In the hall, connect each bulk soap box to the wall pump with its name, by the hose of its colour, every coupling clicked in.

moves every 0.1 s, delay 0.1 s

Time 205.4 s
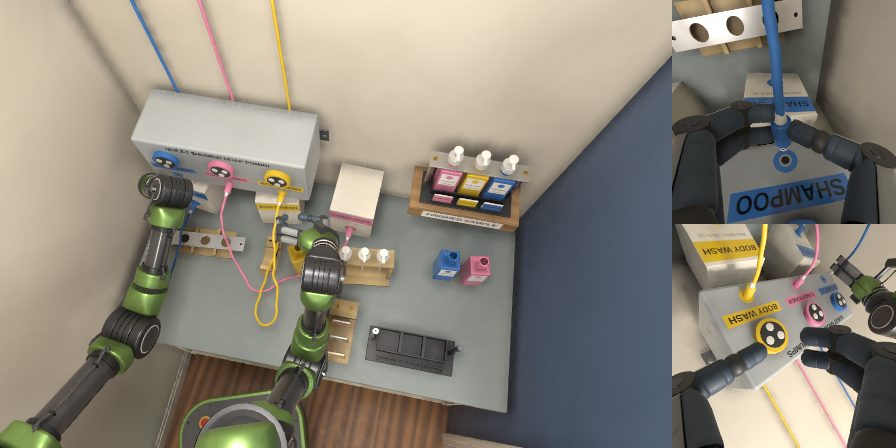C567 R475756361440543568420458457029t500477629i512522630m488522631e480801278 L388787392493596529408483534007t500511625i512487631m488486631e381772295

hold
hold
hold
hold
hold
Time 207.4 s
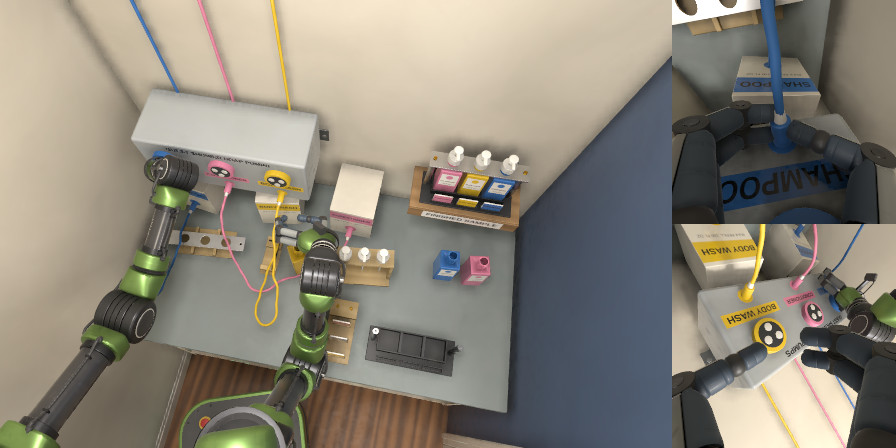C567 R474756360440543568420458457029t500477629i512522630m488522631e480801278 L390786402492596527408483534007t500510624i512487631m488486631e383759303

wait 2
L500498504
L500498501
L499498499
L499498497500499500500
hold
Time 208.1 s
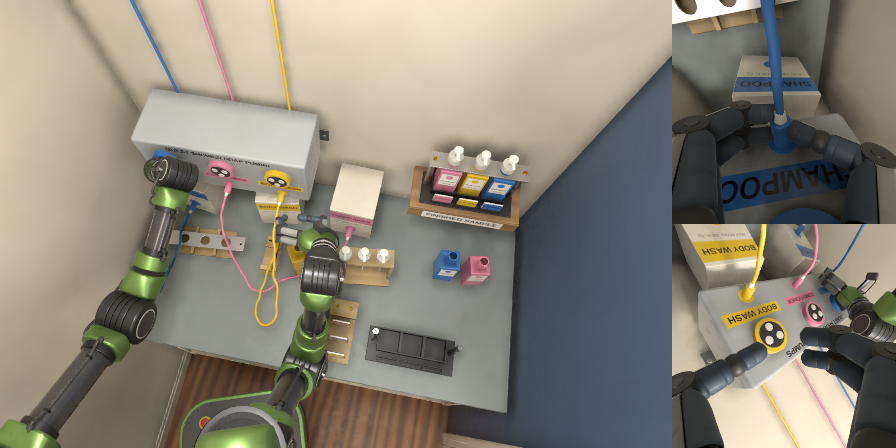C567 R474756361440543568420458457029t500477629i512522630m488522631e480801278 L390786402493596528408483534007t500510624i512487631m488486631e383760302

hold
hold
Lt500481487m500521487
Lt500489496i500511494m500513494
Lt500510508i500492504m500493504
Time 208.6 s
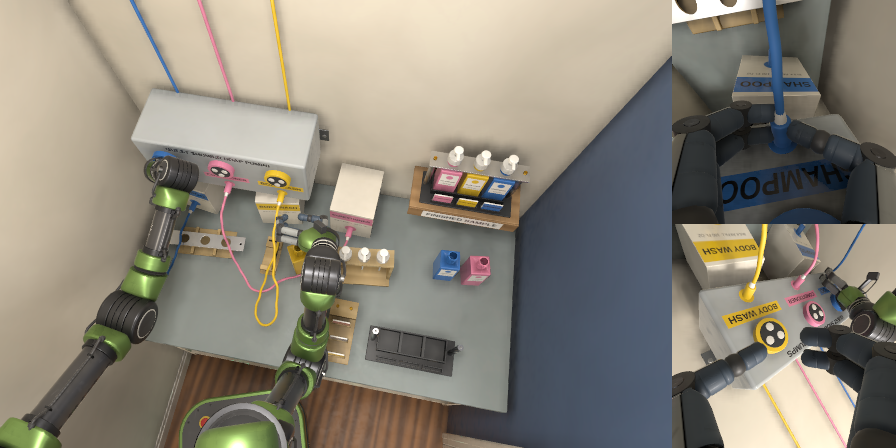C567 R475756361440543568420458457029t500477629i512522630m488522631e480801278 L390786402492596528407483533007t500510624i512487631m488486631e383761302

L499498498t500524511i500477507m500478507
L499499498t500528510i500474506m500475506
Lt500523507i500480504
Lt500510503i500492501m500492501
Lt500503501
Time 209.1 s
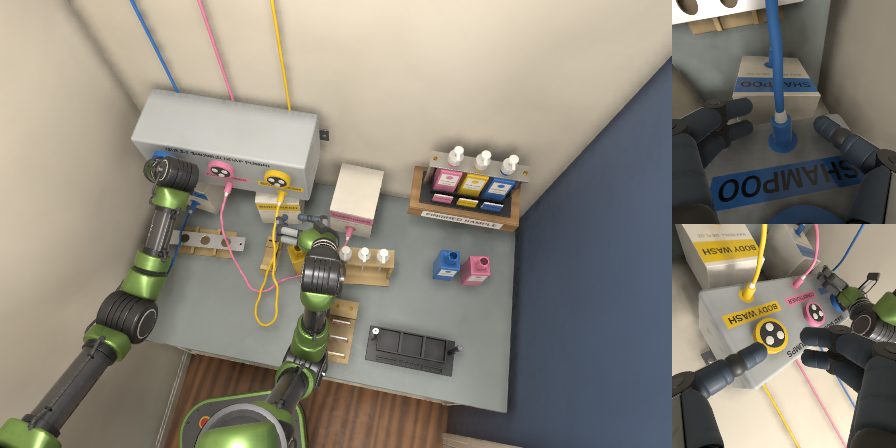C567 R475756361440543568420458457029t500477629i512522630m488522631e480801278 L390786402492596528407483533059t500539637i512462639m488462638e383761302

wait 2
L499498498
L499494495
L499489491
L499483487
L499479484500501499500
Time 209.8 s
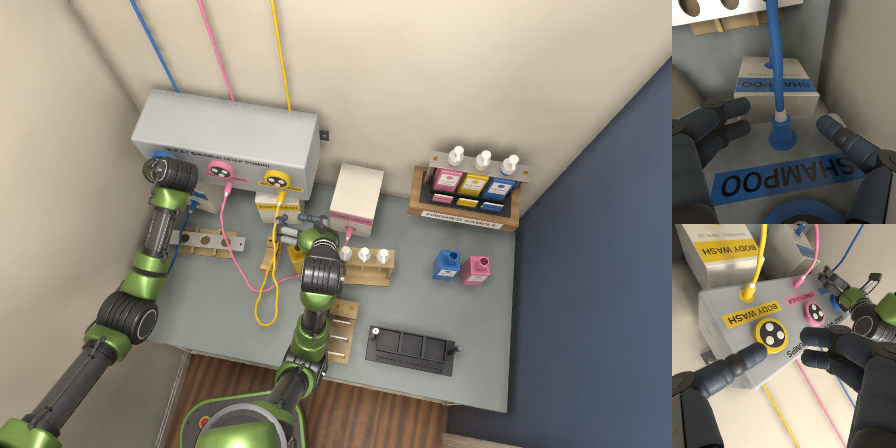C567 R475756361440543568420458457029t500477629i512522630m488522631e480801278 L390785401492596528407483533061t500540638i512462639m488461638e383761302

L499480483501505497500
L498484481501510494500
L493486473501515491500
L489487464500519488500
L486489459500519489500
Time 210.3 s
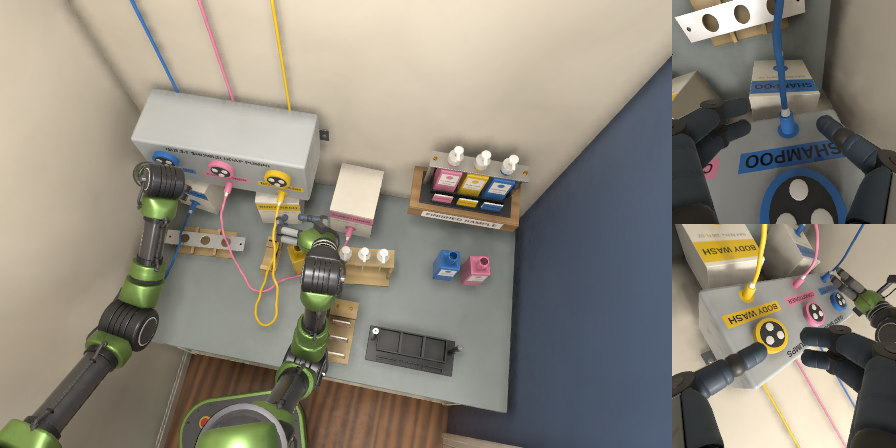C567 R475756361440543568420458457029t500476629i512522630m488522631e480801278 L390777393501596529410488542061t500540638i512462639m488461638e380769298

L487492461500518491500
L489495469500514494500
L492497477500510495500
L495498487
hold
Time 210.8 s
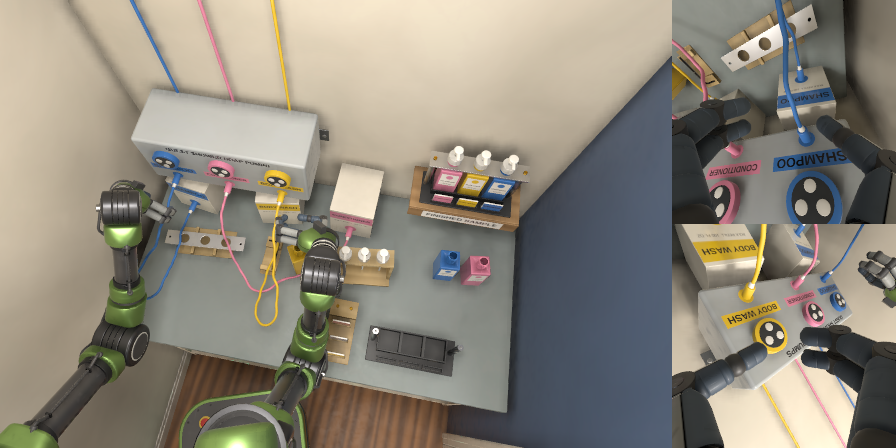C567 R475756361440543568420458457029t500477629i512522630m488522631e480801278 L385774378520594527422499563061t500540638i512462639m488461638e372780291

L499499498500501500500
hold
hold
hold
hold
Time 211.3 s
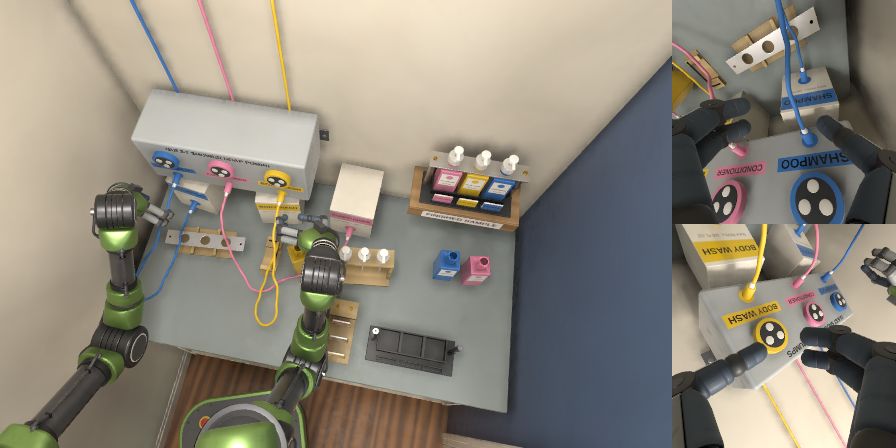C567 R475756361440543568420458457029t500477629i512522630m488522631e480801278 L385774377522594526424499565061t500540638i512462639m488461638e371781291

hold
hold
hold
hold
hold
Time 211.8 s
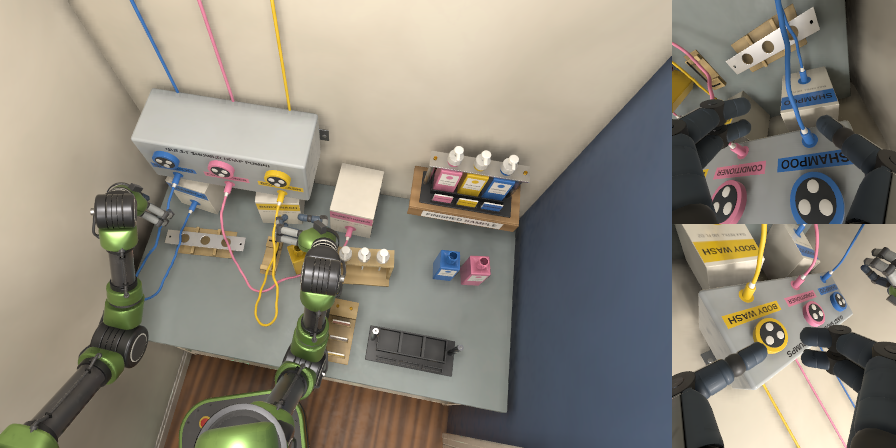C567 R475756361440543568420458457029t500477629i512522630m488522631e480801278 L385774377522594526424499565061t500540638i512462639m488461638e371781291

done
